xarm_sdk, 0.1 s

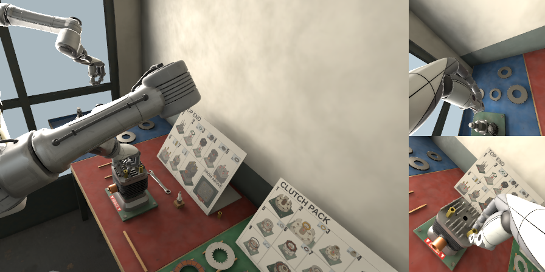R 431 -26 1047, -1 0 -100, 97 25 -1, 2, tips 16 37 134, 17 63 136, 7 47 80, -11 43 71. L 504 439 1169, 0 0 -100, -87 -50 0, 0, tips 19 -44 122, 19 -57 124, 7 -47 74, -11 -45 65. Base. Camera 154 -748 1757, 53 62 -58, 80 -59 11
right.set_servo_cartesian([430.5, -25.8, 1046.6, -179.7, -0.3, 104.3])
right.set_gripper_position(20)
right.move_thumb(16.2, 36.5, 134.4)
right.move_index(16.9, 63.1, 135.9)
right.move_middle(6.8, 47.3, 80.2)
right.move_ring(-10.8, 43.5, 71.0)
left.set_servo_cartesian([503.9, 438.5, 1169.5, -179.9, -0.2, -59.9])
left.set_gripper_position(0)
left.move_thumb(18.6, -44.4, 122.3)
left.move_index(19.4, -57.4, 124.0)
left.move_middle(6.7, -47.1, 73.6)
left.move_ring(-10.6, -44.5, 65.2)
base.move(0.0, 0.0, 0.0)

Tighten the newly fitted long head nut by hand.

right.set_servo_cartesian([429.8, -25.1, 1045.9, -180.1, -0.1, 77.8])
right.set_gripper_position(0)
right.move_thumb(21.2, 74.5, 115.4)
right.move_index(24.9, 28.1, 115.9)
right.move_middle(6.8, 47.3, 77.2)
right.move_ring(-10.8, 43.5, 68.0)
left.set_servo_cartesian([504.0, 439.2, 1169.0, -179.9, -0.2, -59.9])
left.move_thumb(18.7, -45.8, 121.2)
left.move_index(19.9, -54.7, 122.8)
left.move_middle(6.6, -47.3, 73.7)
left.move_ring(-10.5, -44.7, 65.9)
base.move(0.0, 0.1, 0.0)
